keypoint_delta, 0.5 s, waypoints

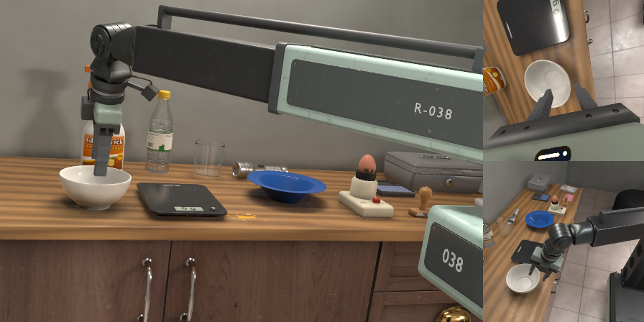R -246 323 1249, -10 95 30, 30 32 -90, 51. Camera 439, 3 22 97, 99 -12 0

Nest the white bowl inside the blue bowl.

R500556501500501499500500499
